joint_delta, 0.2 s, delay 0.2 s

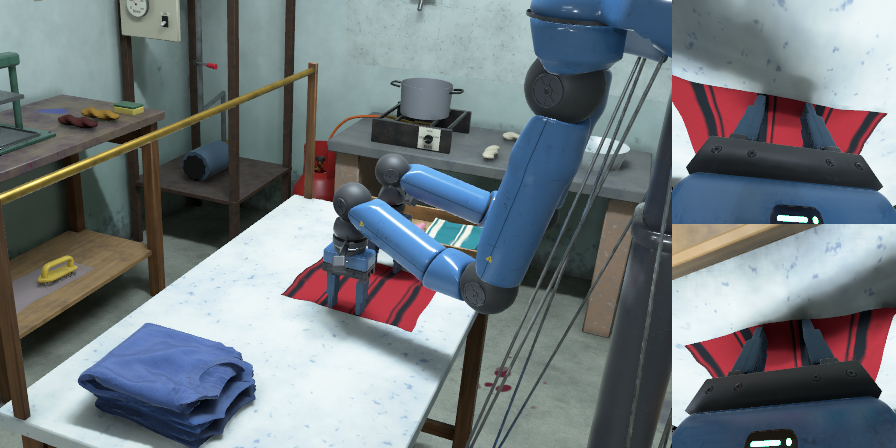R joints -13 3 105 0 -108 -71, 436 -131 13, 0 0 -100, -100 9 0, 50. L joints -20 6 101 0 -107 -73, 445 84 13, 0 0 -100, 100 -4 0, 51. Torso joints 671. Base. Camera -20 1340 759, 34 -86 -39, -92 -39 5

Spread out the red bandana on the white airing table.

R501506486500508499495 L502505488499507498494 B500500500
